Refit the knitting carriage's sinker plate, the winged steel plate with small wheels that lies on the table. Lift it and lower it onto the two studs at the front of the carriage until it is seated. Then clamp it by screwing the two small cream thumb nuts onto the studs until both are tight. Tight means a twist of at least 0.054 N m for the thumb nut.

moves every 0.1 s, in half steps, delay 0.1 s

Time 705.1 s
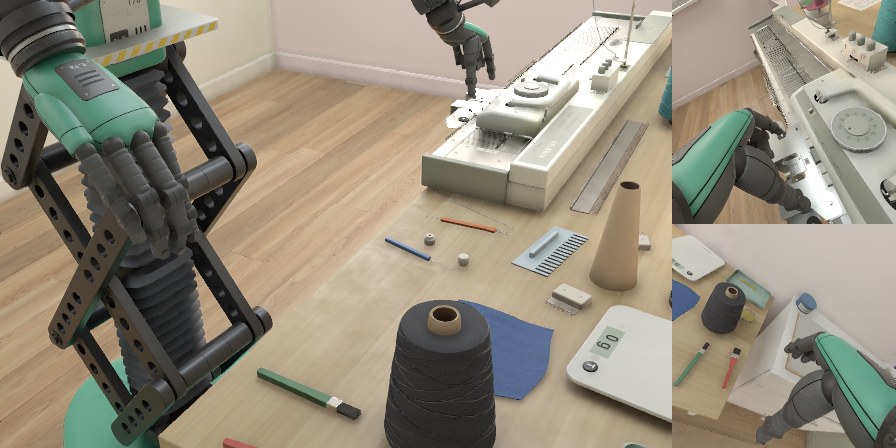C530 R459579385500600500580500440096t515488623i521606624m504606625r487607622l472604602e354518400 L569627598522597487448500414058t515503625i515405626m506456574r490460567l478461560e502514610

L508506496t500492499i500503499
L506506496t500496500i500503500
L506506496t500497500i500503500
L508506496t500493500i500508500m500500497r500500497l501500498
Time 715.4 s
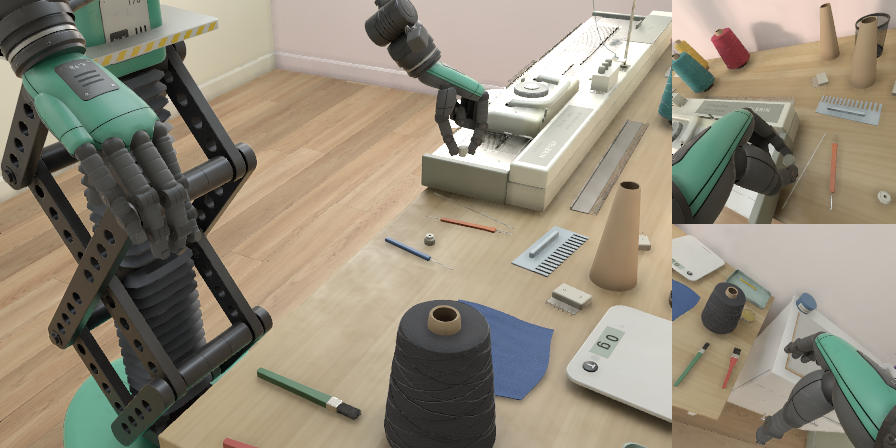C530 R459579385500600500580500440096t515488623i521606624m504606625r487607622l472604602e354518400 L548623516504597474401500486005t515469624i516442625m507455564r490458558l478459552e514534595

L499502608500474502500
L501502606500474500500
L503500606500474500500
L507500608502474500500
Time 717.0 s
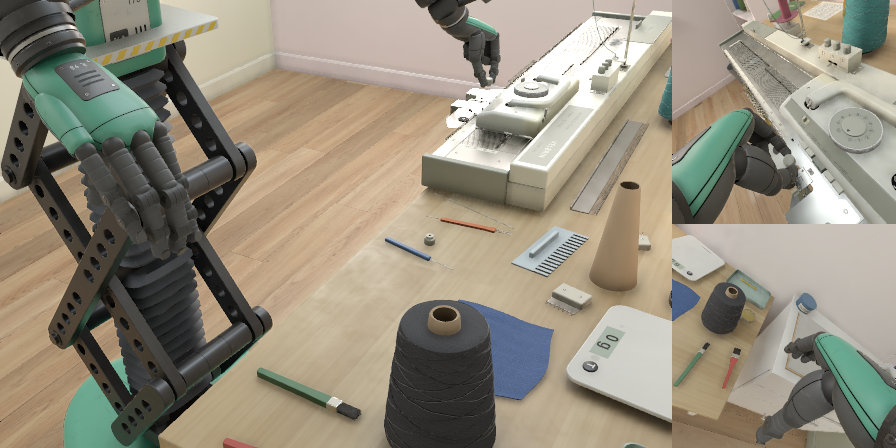C530 R459579385500600500580500440096t515488623i521606624m504606625r487607622l472604602e354517400 L574627603519596481431499427005t515469624i516442625m507455564r490458558l478459552e500512611

L520510533
L509506516
L502502504500498500500
hold
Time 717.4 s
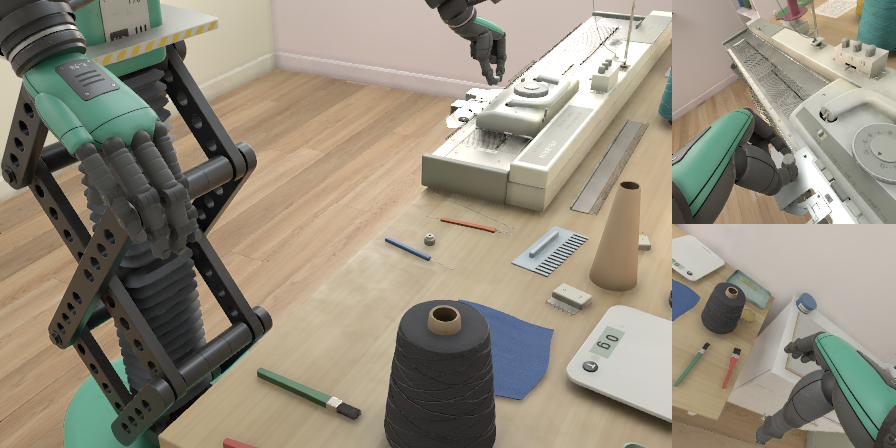C530 R459579385500600500580500440096t515488623i521606624m504606625r487607622l472604602e354517400 L577628610519597482432500426005t516468624i516441626m507455564r490458557l478459552e502515610

hold
L506500496
L512502491
L516502491
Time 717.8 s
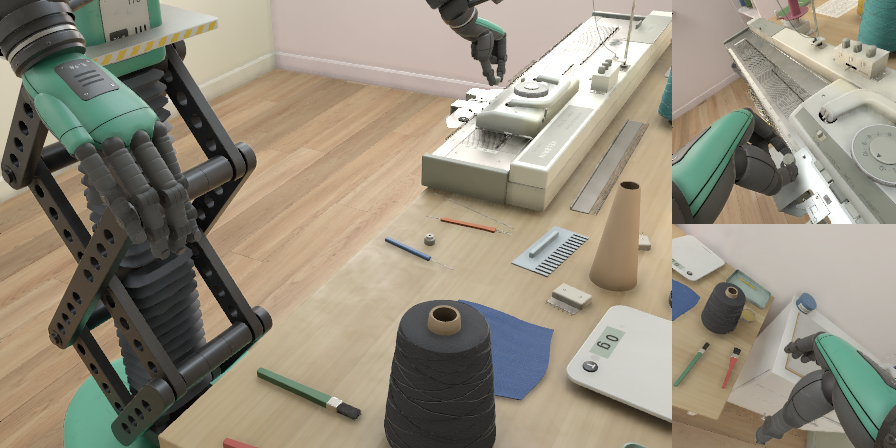C530 R459579385500600500580500440096t515488623i521606624m504606625r487607622l472604602e354517400 L579629609519597482433500426005t516468624i516441626m507455564r490458557l478459552e503516609

L516502491
L514500491
L512500493
L508502496
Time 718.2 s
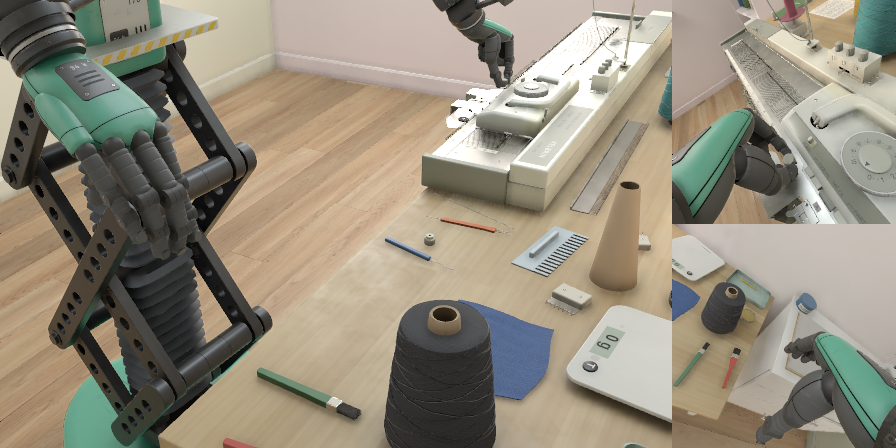C530 R459579385500600500580500440096t515488623i521606624m504606625r487607622l472604602e354517400 L582629607519597483433500426005t516468624i516441626m507455564r490458557l478459552e504517608

L504504498
L500502500
hold
L496500500
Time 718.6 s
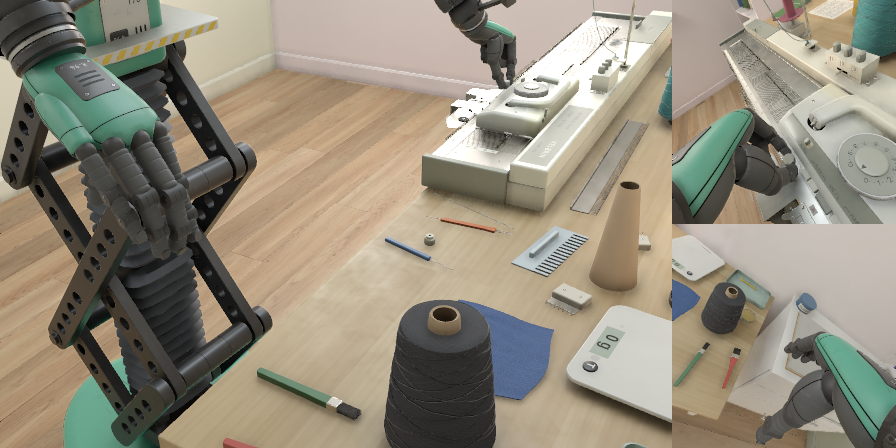C530 R459579385500600500580500440096t515488623i521606624m504606625r487607622l472604602e354517400 L582630607519597483433500426005t516468624i516441626m507455564r490458557l478459552e504518608

L498500502
hold
L502500502
L502502500
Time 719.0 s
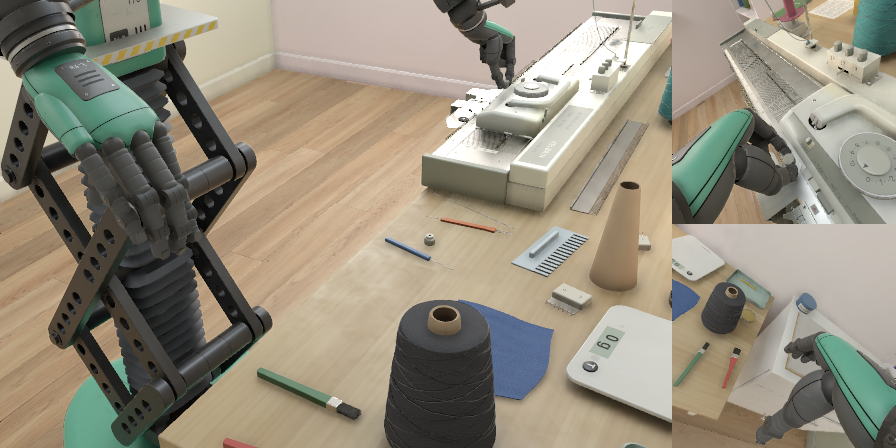C530 R459579385500600500580500440096t515488623i521606624m504606625r487607622l472604602e354517400 L582630607519597483433500426005t516468624i516441626m507455564r490458557l478459552e504518608

L502502498t501494498i501508497
hold
L500498498
L498500498
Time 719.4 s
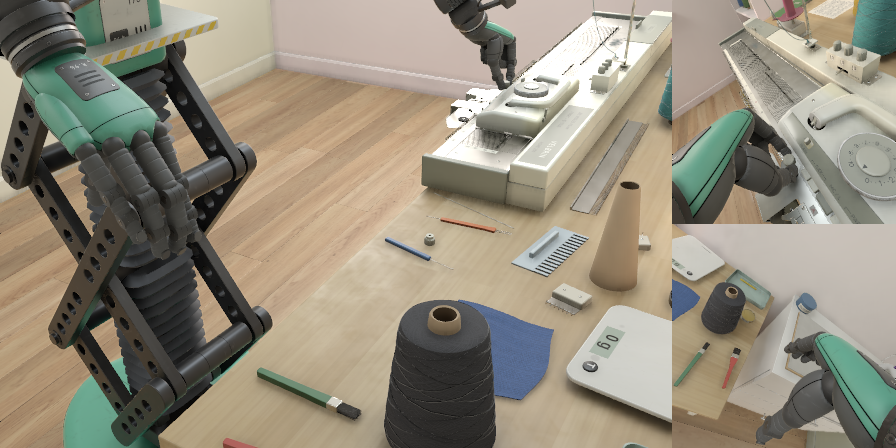C530 R459579385500600500580500440096t515488623i521606624m504606625r487607622l472604602e354517400 L582630607519597483433500426005t516468624i516442626m507455564r490458557l478459552e504518608

hold
L498500502
L498500502
L500500502
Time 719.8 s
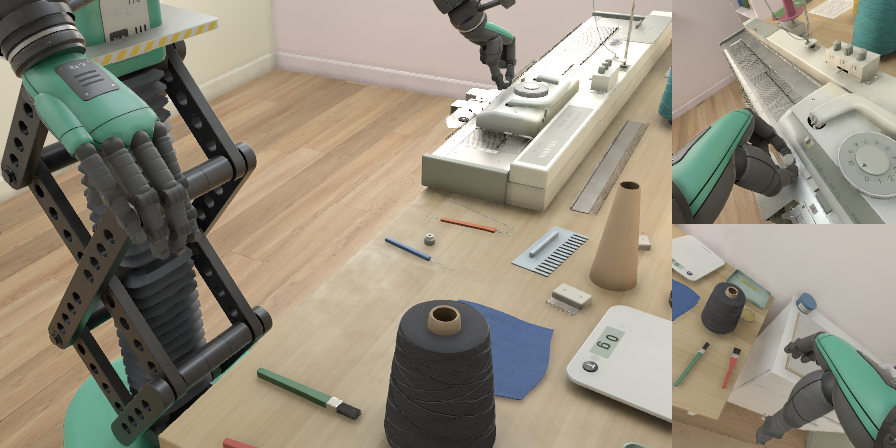C530 R459579385500600500580500440096t515488623i521606624m504606625r487607622l472604602e354517400 L582630607519597483433500426005t516469624i516442626m507455564r490458557l478459552e504518608

hold
L502502500
L500502498
L500502498
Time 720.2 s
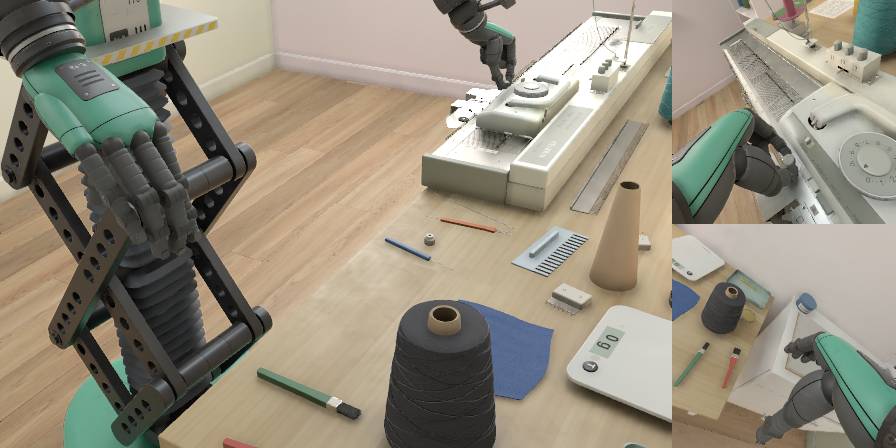C530 R459579385500600500580500440096t515488623i521606624m504606625r487607622l472604602e354517400 L582630607519597483433500426005t516469624i516442625m507455564r490458557l478459552e504518608

hold
hold
hold
L500502500
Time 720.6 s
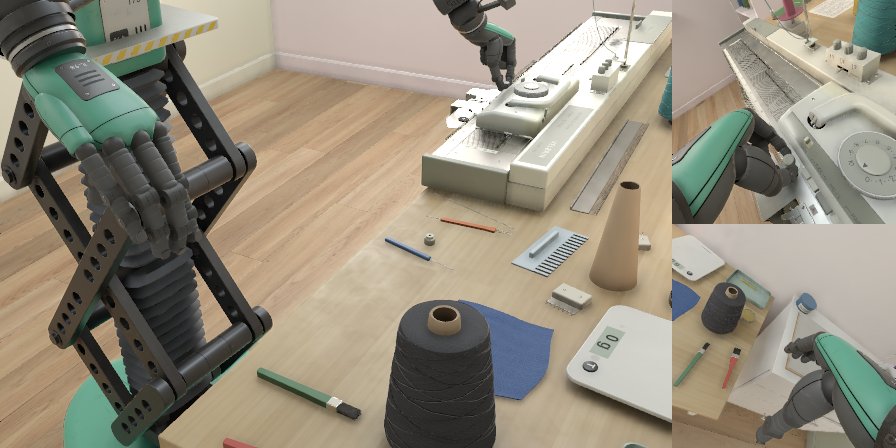C530 R459579385500600500580500440096t515488623i521606624m504606625r487607622l472604602e354517400 L582631607519597483433500426005t516468624i516442626m507455564r490458557l478459552e504519608

L500504500
L498504500
L498504500t500494499i501505499
Lt500498500i500502500
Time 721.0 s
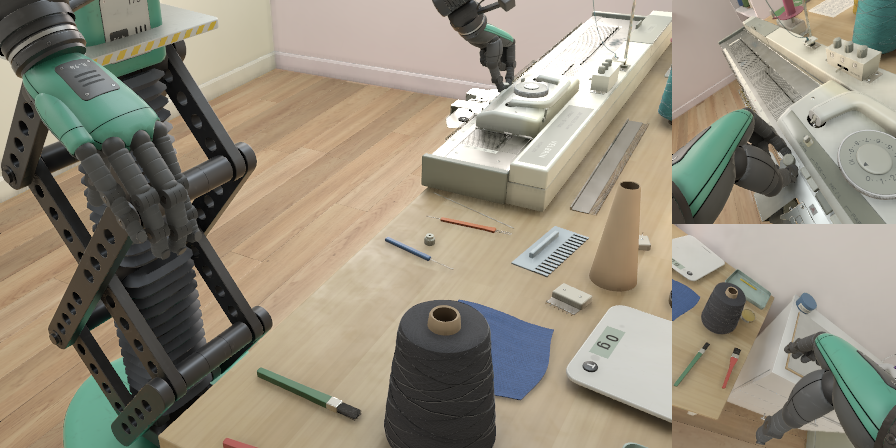C530 R459579385500600500580500440096t515488623i521606624m504606625r487607622l472604602e354517400 L582631607519597483433500426005t516468624i516442626m507455564r490458557l478459552e505519608

Lt500501500i500500499
Lt500502500i500500499
Lt500503500i500499500
Lt500503500i500498500
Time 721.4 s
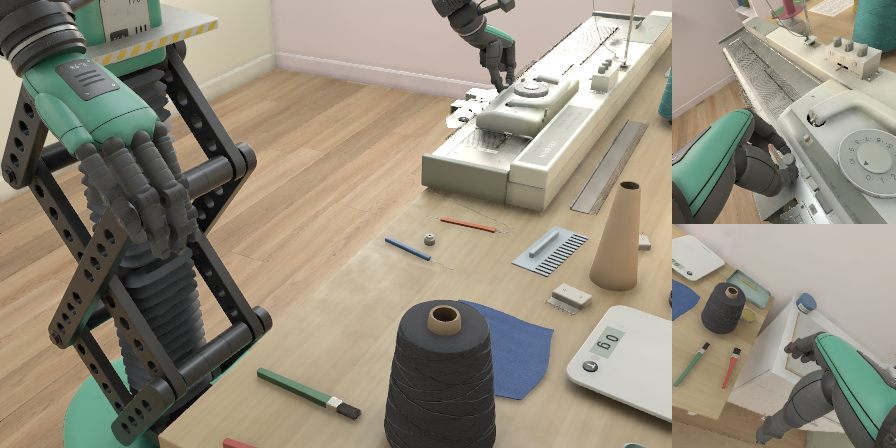C530 R459579385500600500580500440096t515488623i521606624m504606625r487607622l472604602e354517400 L582632607519597483433500426007t516470624i516440626m507455564r490458557l478459552e505519608

Lt501501500
Lt501499500
Lt500498500
Lt499499500i499497500m500502503r500502503l500500502
Lt499500500m500501503r501503504l500501503
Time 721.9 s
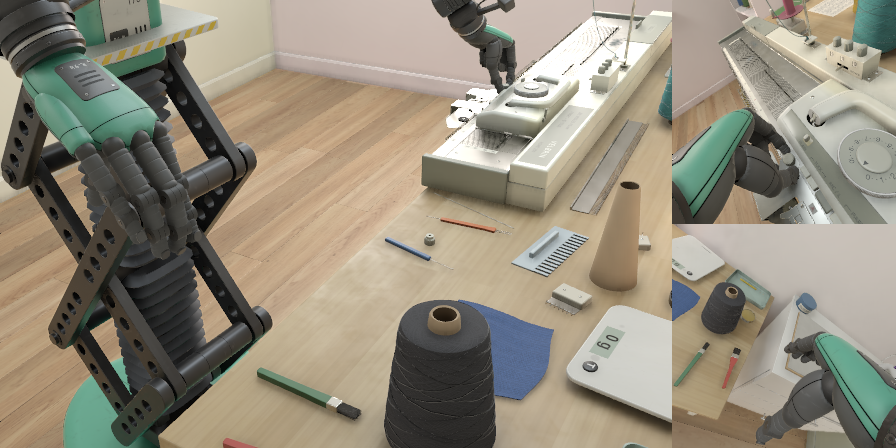C530 R459579385500600500580500440096t515488623i521606624m504606625r487607622l472604602e354517400 L582632607519597483433500426009t516470624i516438626m507455564r490458557l478459552e505519608

Lm500502505r500501506
Lm500500507r500500504l501502503
Lr500499503l501501503
L492498504r500500502l501501503
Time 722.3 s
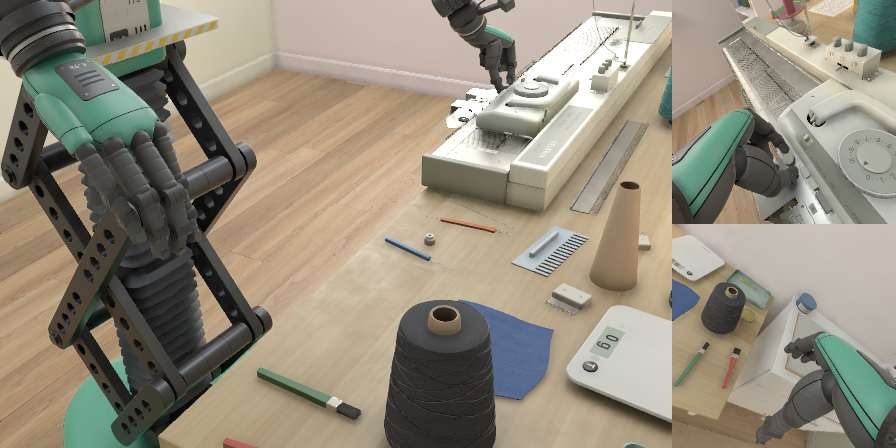C530 R459579385500600500580500440096t515488623i521606624m504606625r487607622l472604602e354517400 L582632607519597483433500426009t516470624i515435626m507457571r490460563l478461556e505519608

L482496509m500499502r500500502
L478496507498496502500l500500502
L480498501496490504500r500500501
L484498495494488504500
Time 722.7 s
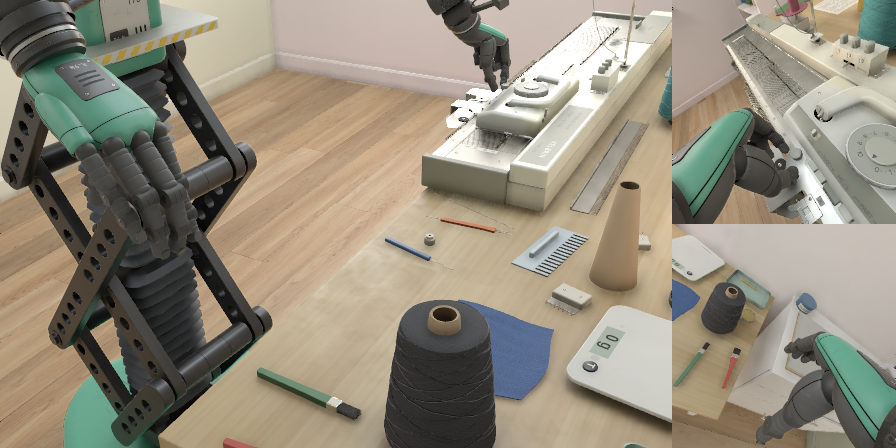C530 R459579385500600500580500440096t515488623i521606624m504606625r487607622l472604602e354517400 L578631608519597482435499424010t516470624i515435626m507456574r490460566l479461559e504518608

L488498495494490504500
L492498494496492504500
L494500492496492502500
L495500482
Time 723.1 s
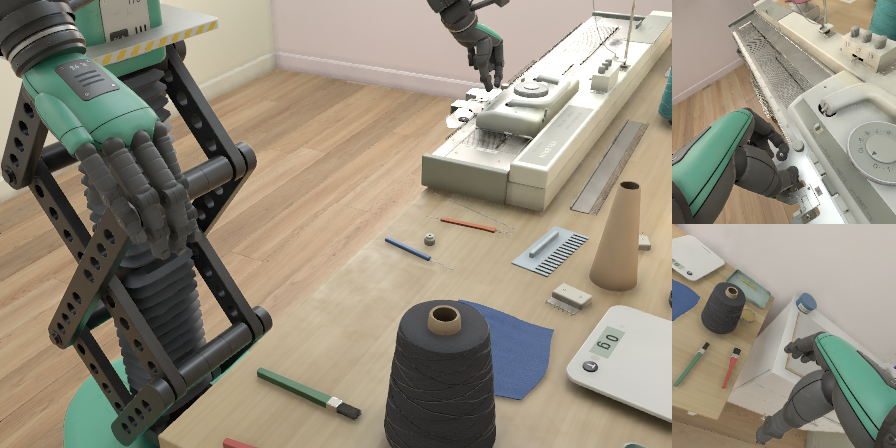C530 R459579385500600500580500440096t515488623i521606624m504606625r487607622l472604602e354517400 L576631607517596480441494420010t516470624i515435626m507456574r490460566l479461559e503516609

L497500474
L503500480
L510498496
L510498509
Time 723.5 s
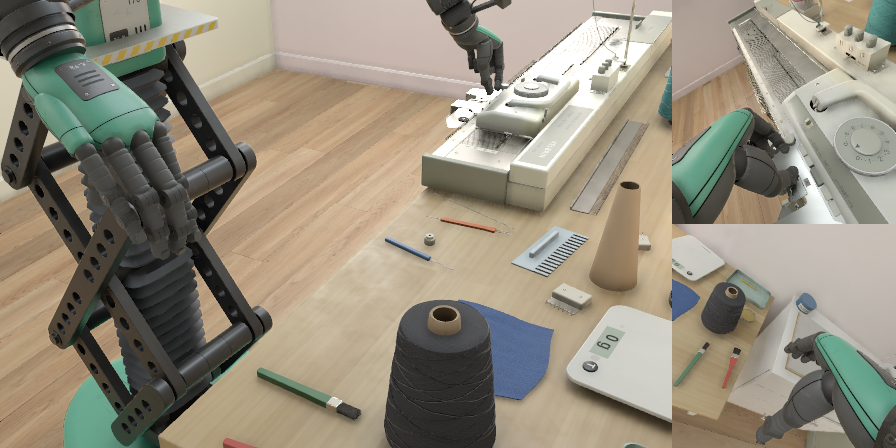C530 R459579385500600500580500440096t515488623i521606624m504606625r487607622l472604602e354517400 L576631603517596480442493419010t516470624i515436625m507456574r490460566l479461559e503517609

L513498513i500499500
L517498515
L519498513i499496500
L520498507i499494501
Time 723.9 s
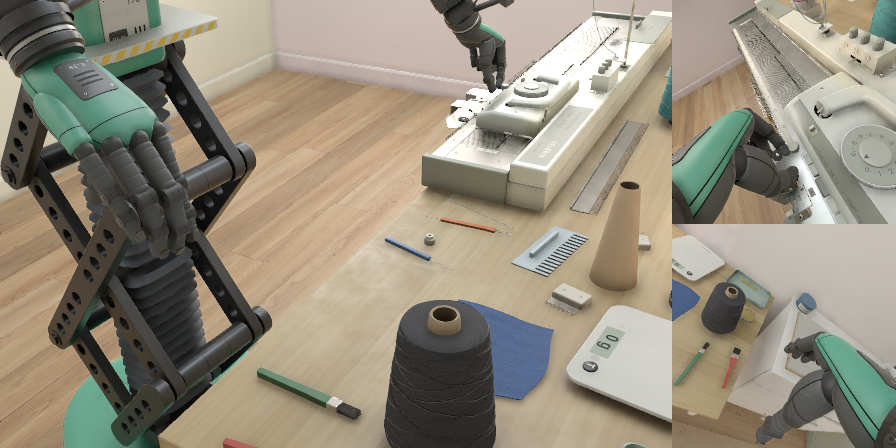C530 R459579385500600500580500440096t515488623i521606624m504606625r487607622l472604602e354517400 L578631606517596480442493419009t516470624i515438625m507456574r490460566l479461559e504518608

L518500503
L508500508i500497501
L497500514i500499500
L480498507i500501500
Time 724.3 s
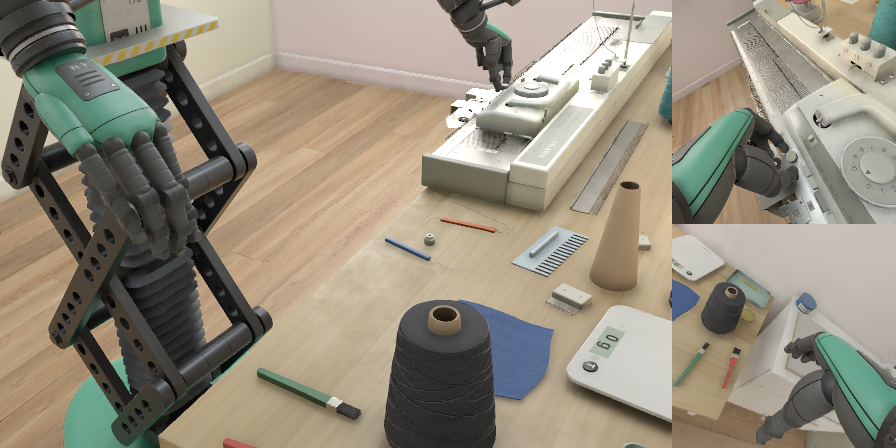C530 R459579385500600500580500440096t515488623i521606624m504606625r487607622l472604602e354517400 L580631608518596479442493419011t516470624i515433626m507456574r490460566l479461559e504518608

L470500493i500502500
L475500477
L488500469
L503498478
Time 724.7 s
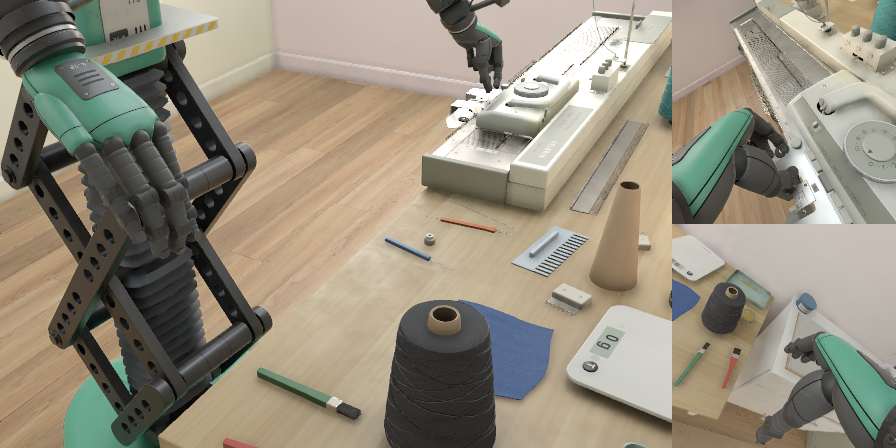C530 R459579385500600500580500440096t515488623i521606624m504606625r487607622l472604602e354517400 L575631605518596479442493419010t516471624i515435626m507456574r490460566l479461559e503516609

L510500496
L510500509
L511500513
L515498515
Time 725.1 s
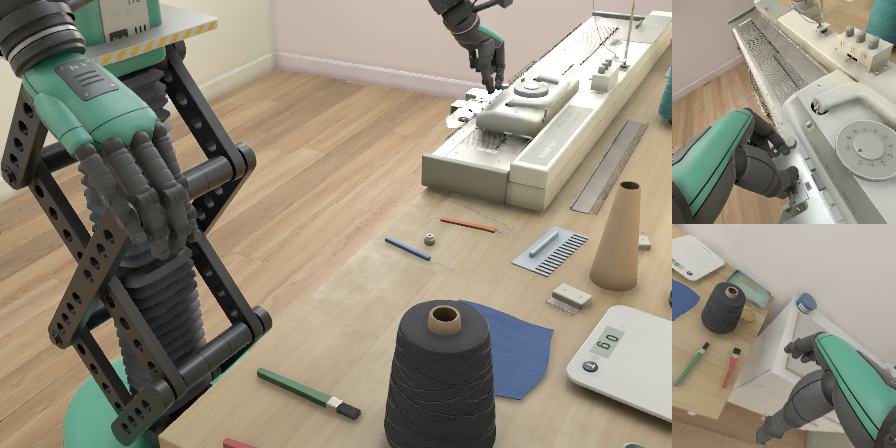C530 R459579385500600500580500440096t515488623i521606624m504606625r487607622l472604602e354517400 L576631604517596479442493419008t516471624i516439625m507456574r490460566l479461559e504517609

L519498513i499494501
L520500507i499494501
L518500503i499495501
L508500508
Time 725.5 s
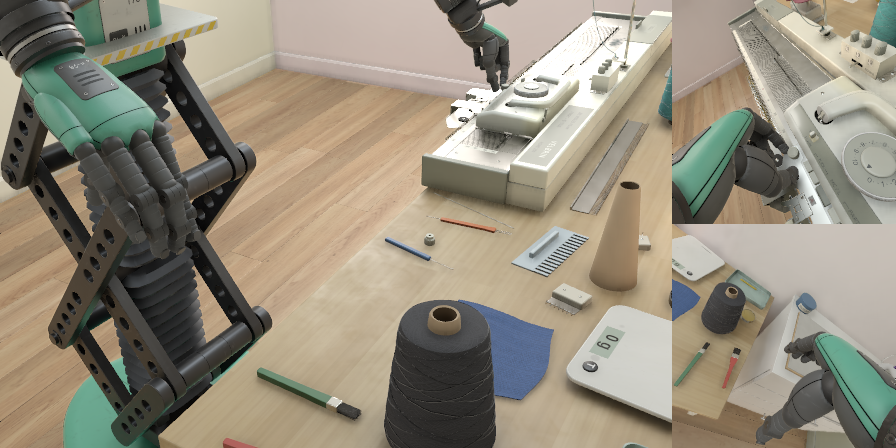C530 R459579385500600500580500440096t515488623i521606624m504606625r487607622l472604602e354517400 L580631607518596479442493419010t516470624i515434626m507456574r490460566l479461559e504518608

L497500514i500499500
L480498507i500501499
L470498491i500502499
L475498477
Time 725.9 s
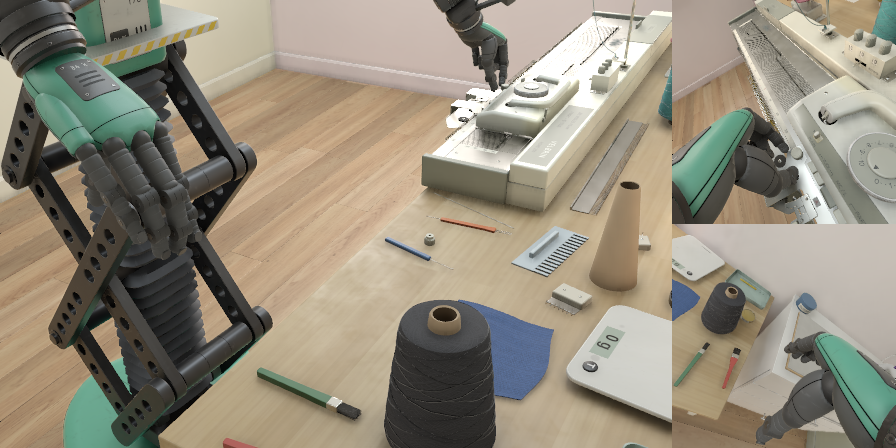C530 R459579385500600500580500440096t515488623i521606624m504606625r487607622l472604602e354517400 L578631608518596479442493419010t516471624i515435625m507456574r490460566l479461559e504517608

L488500469
L503500478
L510500494
L512500509
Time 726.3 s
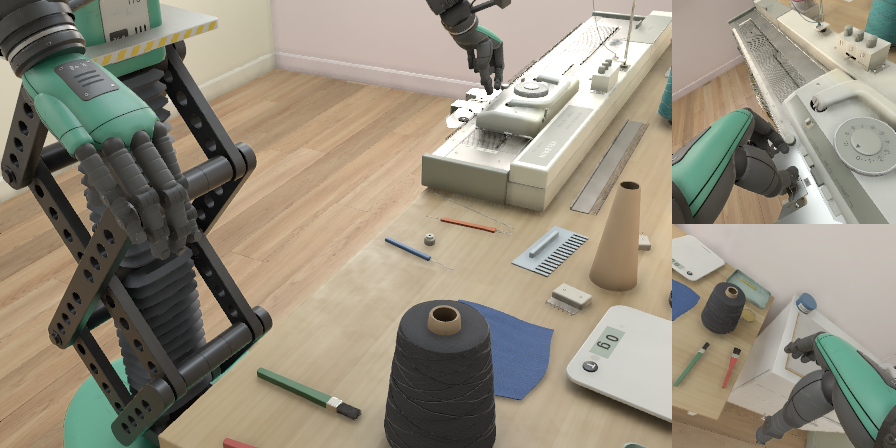C530 R459579385500600500580500440096t515488623i521606624m504606625r487607622l472604602e354517400 L576631603518596480442493419010t516471624i515436625m507456574r490460566l479461559e503517609

L513498513i500499501
L515498515
L517498513i499495502
L520500507i499493502
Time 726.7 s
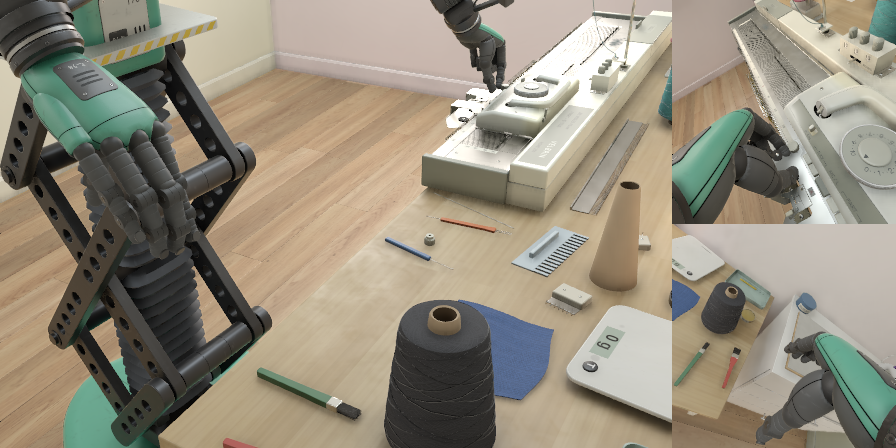C530 R459579385500600500580500440096t515488623i521606624m504606625r487607622l472604602e354517400 L577631606517596480442493419008t516471624i516440625m507456574r490460566l479461559e504517608

L520500503i499493501
L508500508
L497500514i500499500
L480500507i500502499
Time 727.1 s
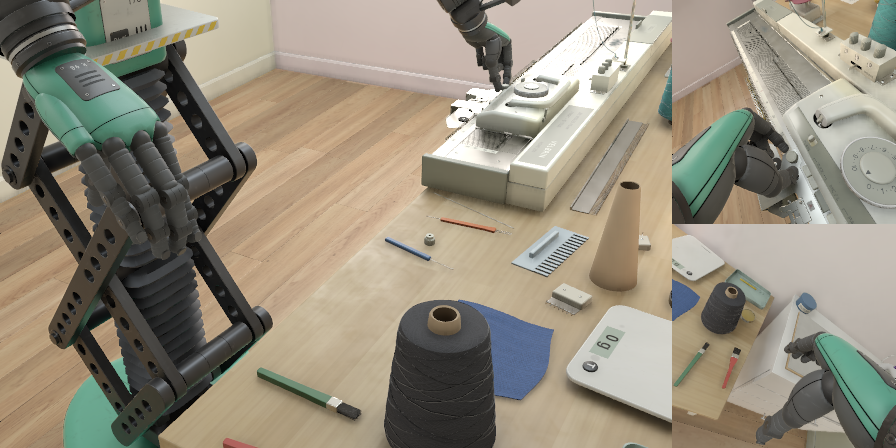C530 R459579385500600500580500440096t515488623i521606624m504606625r487607622l472604602e354517400 L580631608518596479442493419011t516470624i515433626m507456574r490460566l479461559e504518608

L470500493
L475498477
L488498469
L501500478
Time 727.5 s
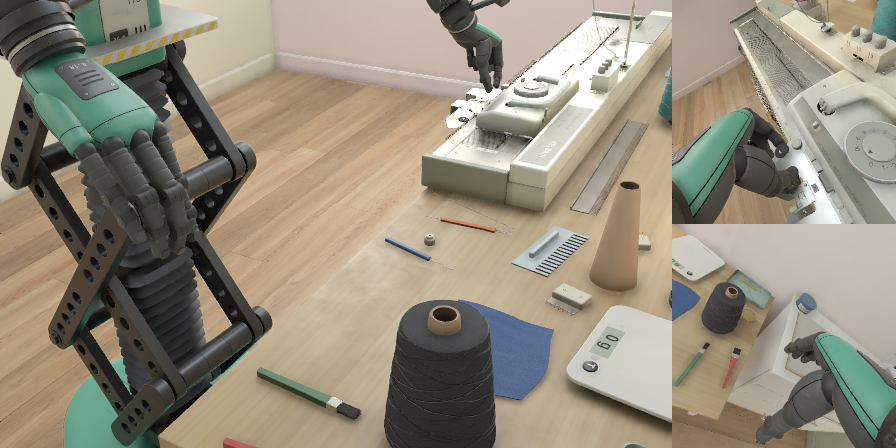C530 R459579385500600500580500440096t515488623i521606624m504606625r487607622l472604602e354517400 L575631605518596479442493419010t516471624i515435625m507456574r490460566l479461559e503516609

L510500494
L512500509
L513498513i500499501
L515498515
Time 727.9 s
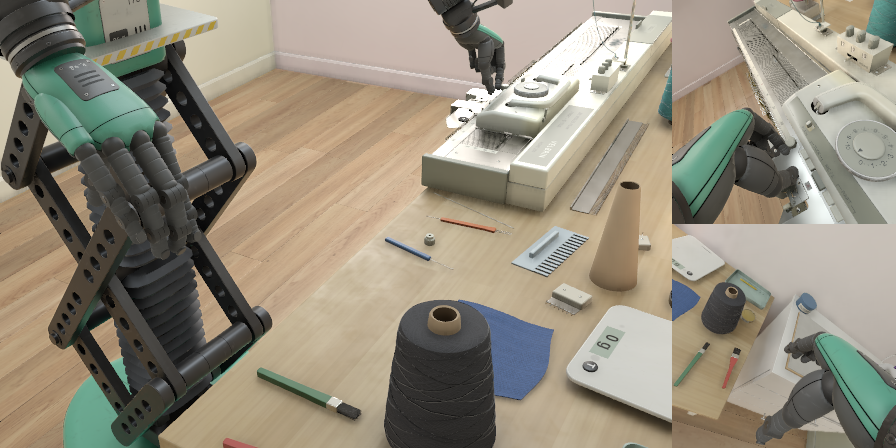C530 R459579385500600500580500440096t515488623i521606624m504606625r487607622l472604602e354517400 L576631604517596479442493419008t516471624i516439624m507456574r490460566l479461559e504517608

R502500500 L519498513i499494502
L520500509500500500500i499491502
L522500505i498489503
L512502507i499492501
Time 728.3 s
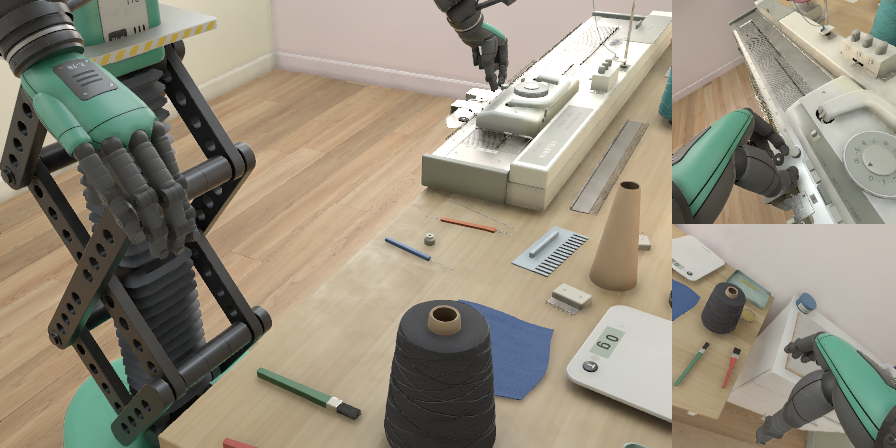C530 R459579385500600500580500440096t515488623i521606624m504606625r487607622l472604602e354517400 L579631607517596480442493419009t516470624i515437625m507456574r490460566l479461559e504518608

L499502512
L480498507i500502499
L468498494
L473498477i500503500
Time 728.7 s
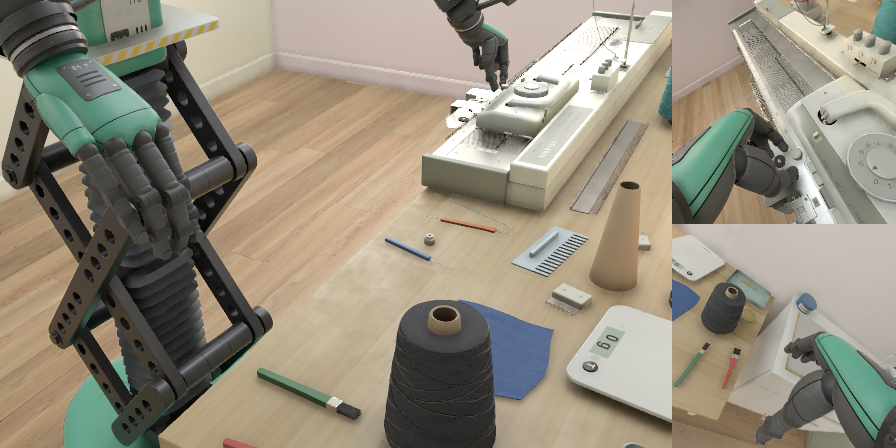C530 R459579385500600500580500440096t515488623i521606624m504606625r487607622l472604602e354517400 L578631608517596479442493419011t516471624i515433626m507456574r490460566l479461559e504517608

L488500469
L503500478
L510500496
L512500509
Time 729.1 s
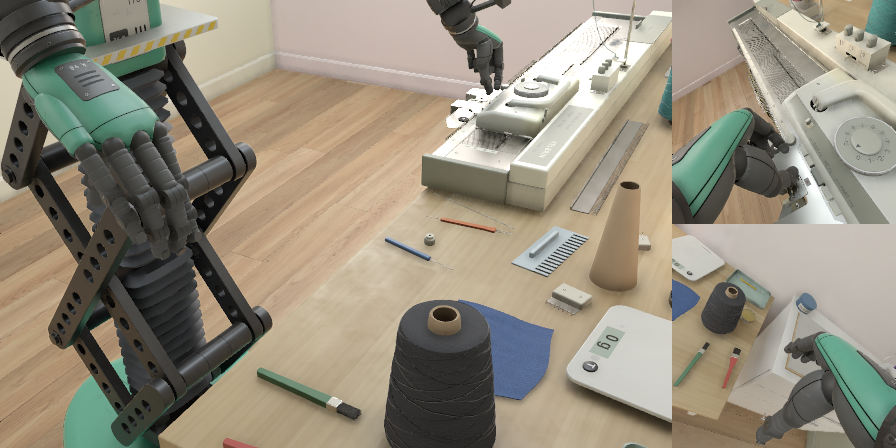C530 R459579385500600500580500440096t515488623i521606624m504606625r487607622l472604602e354517400 L576631603517596480442493419010t515471624i515435626m507456574r490460566l479461559e504516609

L513500513i500499500
L515498513
L517498511i499495500
L514500505i499495501
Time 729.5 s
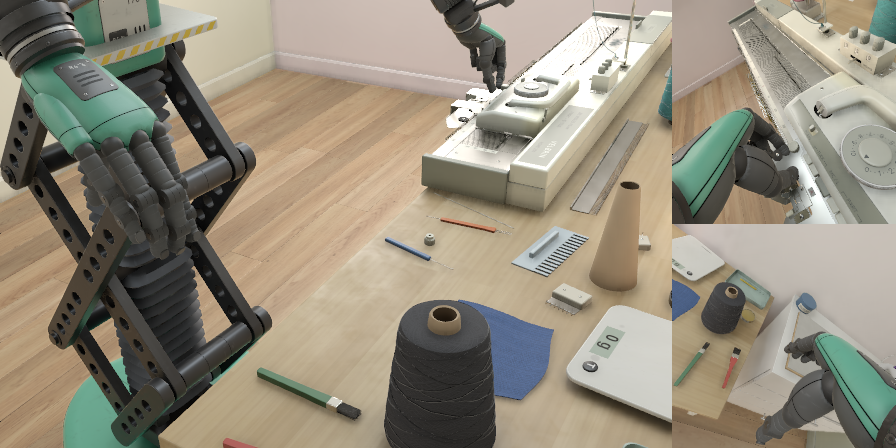C530 R459579385500600500580500440096t515488623i521606624m504606625r487607622l472604602e354517400 L577631606517596480442493419009t515471624i515438625m507456574r490460566l479461559e504517608

Li499496501
hold
hold
Li500499500
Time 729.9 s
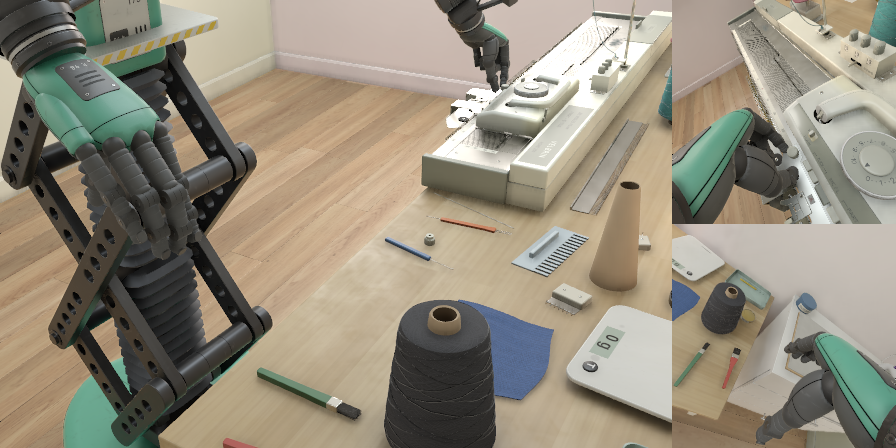C530 R459579385500600500580500440096t515488623i521606624m504606625r487607622l472604602e354517400 L579631606517596480442493419011t516471624i515434626m507456574r490460566l479461559e504518608

L502500500
L506500500i500500499
L510500502i500501500
L506500510
L497500516
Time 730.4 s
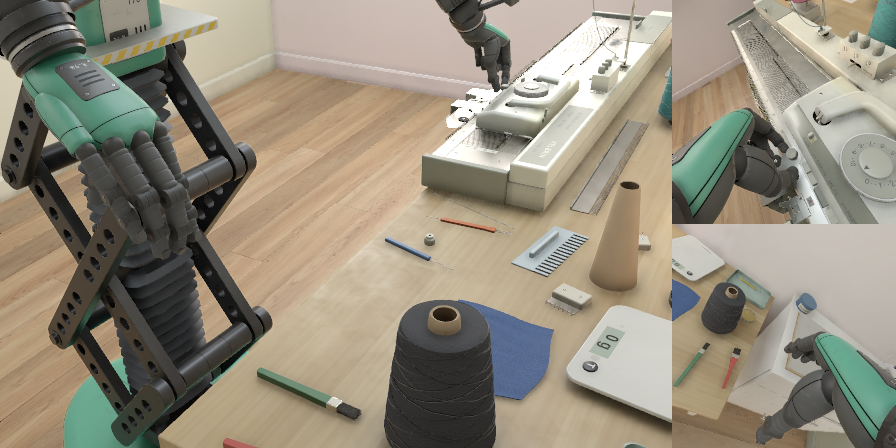C530 R459579385500600500580500440096t515488623i521606624m504606625r487607622l472604602e354517400 L580631607517596479442493419011t516471624i515434625m507456574r490460566l479461559e504518608

L480500509i500501500
L470498495
L478498493
hold
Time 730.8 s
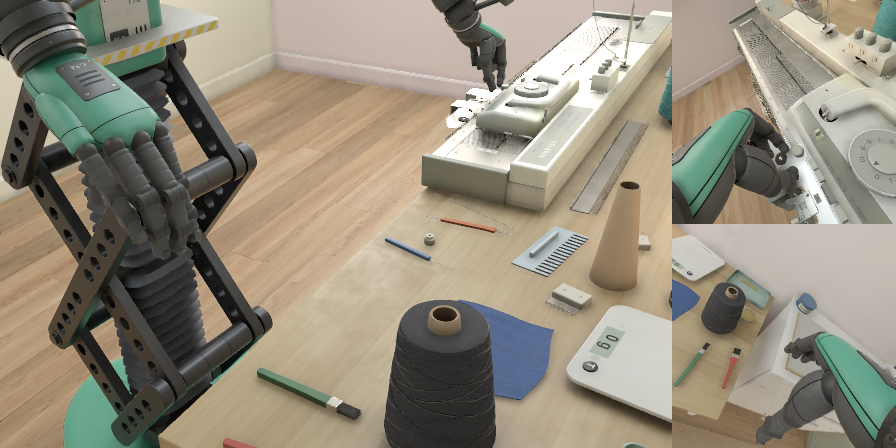C530 R459579385500600500580500440096t515488623i521606624m504606625r487607622l472604602e354517400 L577631608517596479442493419010t516471624i515435626m507456574r490460566l479461559e504516609

hold
hold
L497500484
L495500470
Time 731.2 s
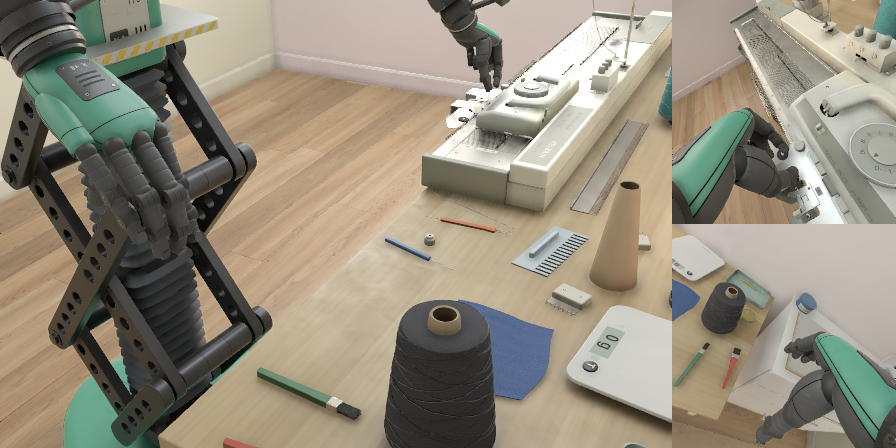C530 R459579385500600500580500440096t515488623i521606624m504606625r487607622l472604602e354517400 L576631607517596479442493419010t516471624i515435626m507456574r490460566l479461559e503516609

L501500478
L510500494
L512500507
L511498513
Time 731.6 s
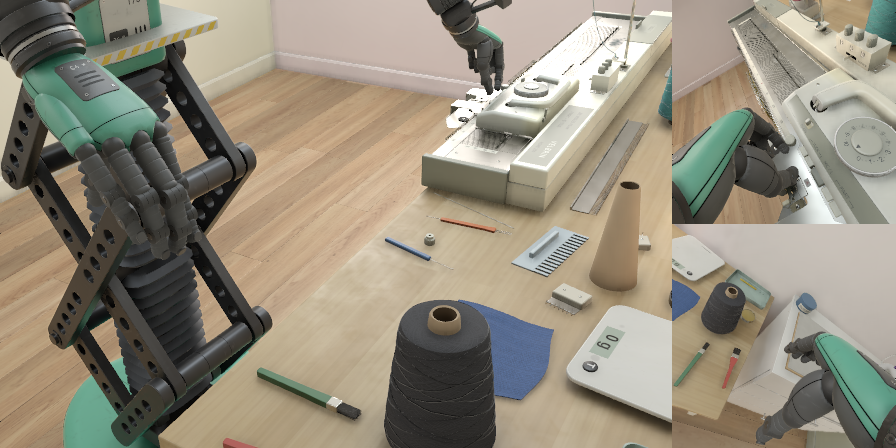C530 R459579385500600500580500440096t515488623i521606624m504606625r487607622l472604602e354517400 L576631604517596480442493419009t516471624i515437625m507456574r490460566l479461559e504517608

L515498515
L519498513i499495501
L518498507
L516500503i500496500
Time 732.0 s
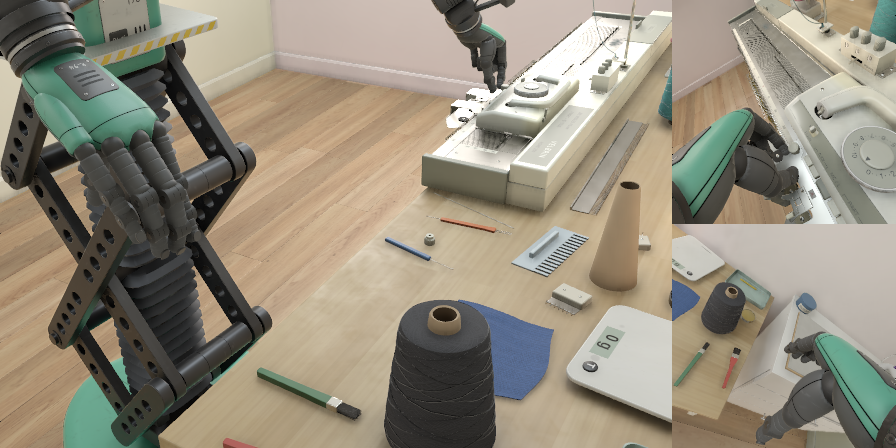C530 R459579385500600500580500440096t515488623i521606624m504606625r487607622l472604602e354517400 L578631606517596480442493419009t515471624i515437625m507456574r490460566l479461559e504518608

L508500508
L497500514i500498500
L480500507i500501500
L470498495
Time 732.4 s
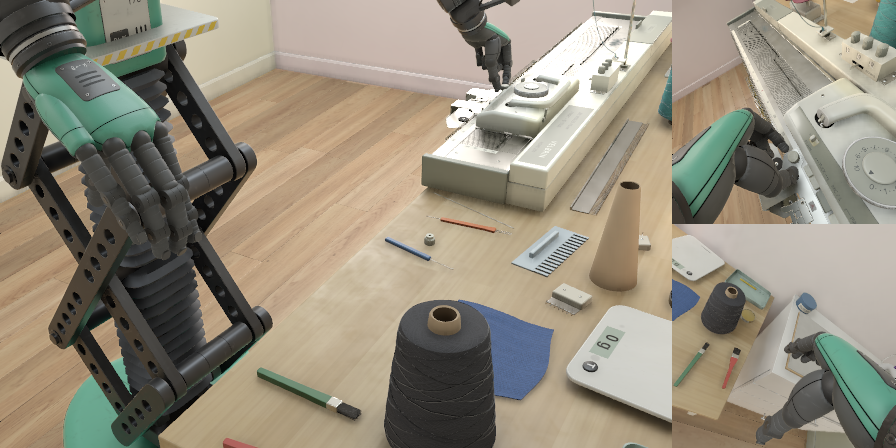C530 R459579385500600500580500440096t515488623i521606624m504606625r487607622l472604602e354517400 L580631608517596479442493419011t516471624i515434625m507456574r490460566l479461559e504518608

L478498495
hold
hold
hold
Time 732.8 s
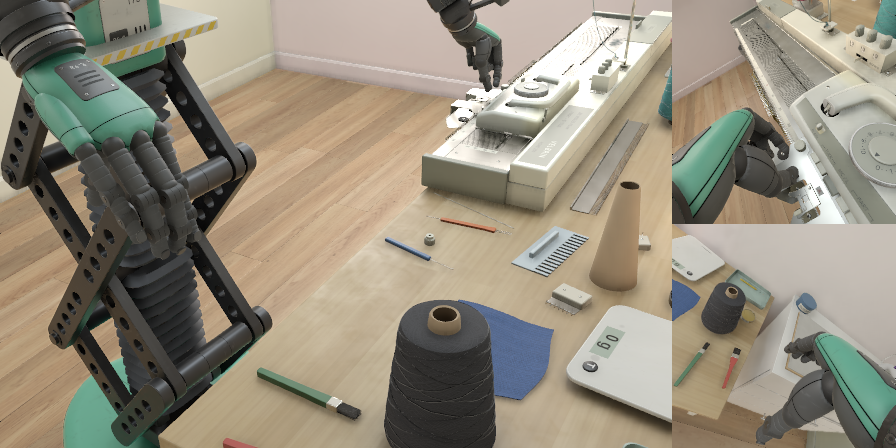C530 R459579385500600500580500440096t515488623i521606624m504606625r487607622l472604602e354517400 L576631608517596479442493419010t516471624i515435625m507456574r490460566l479461559e503516609

L497500482
L494500468
L501498476
L510498494
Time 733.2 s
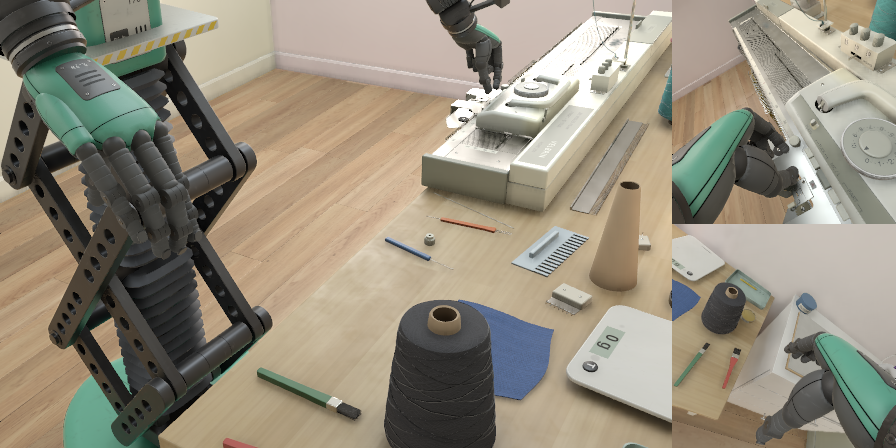C530 R459579385500600500580500440096t515488623i521606624m504606625r487607622l472604602e354517400 L575631603517596479442493419010t516471624i515435625m507456574r490460566l479461559e504516609

L512500509
L513500515
L515500515
L519498515i499493502
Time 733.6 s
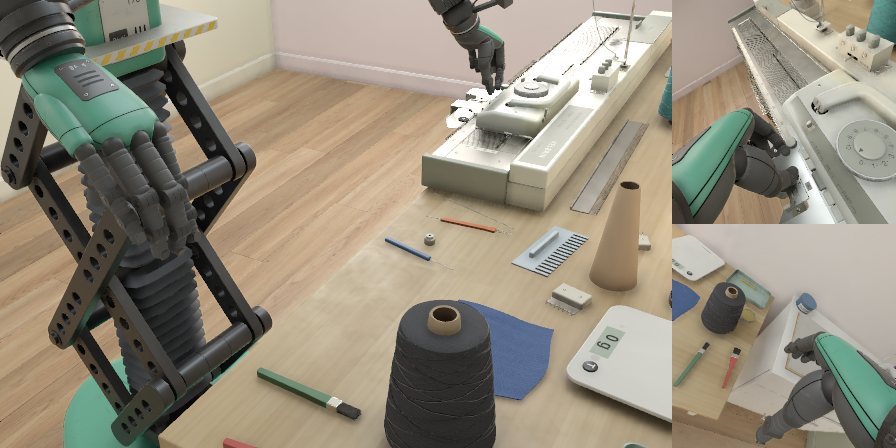C530 R459579385500600500580500440096t515488623i521606624m504606625r487607622l472604602e354517400 L576631604517596479442493419007t516471624i516441624m507456574r490460566l479461559e504517608

L521498511i498490503
L520498507i498488503
L516498509i498488502
L509500512i498488502
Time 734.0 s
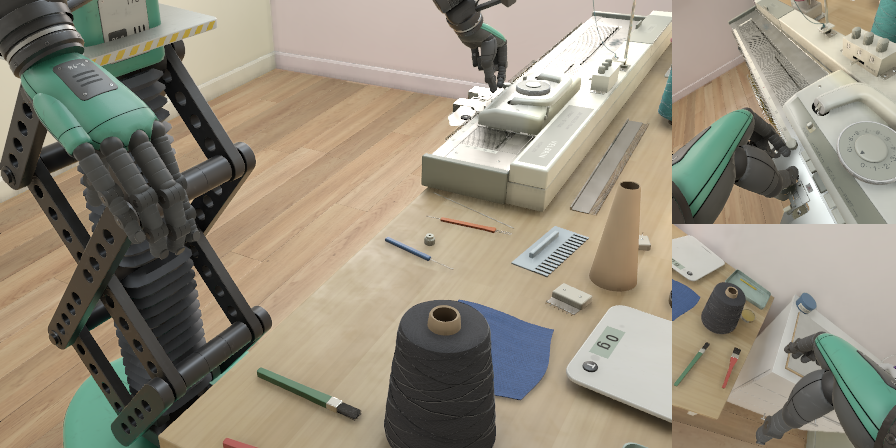C530 R459579385500600500580500440096t515488623i521606624m504606625r487607622l472604602e354517400 L578631607517596480442493419007t516470624i516441624m507456574r490460566l479461559e504518608

L492500504i498487502
L478500497i498488502
L480500497i499492501
Li501504499
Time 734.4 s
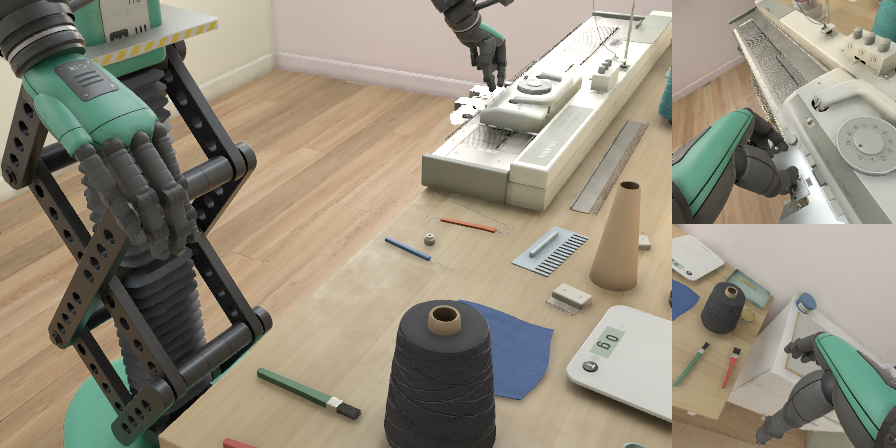C530 R459579385500600500580500440096t515488623i521606624m504606625r487607622l472604602e354517400 L577631607517596479442493419013t516470624i514429626m507456574r490460566l479461559e504516608

Li501507499
L500500500
L502500502t499501500
L510500509502500498500
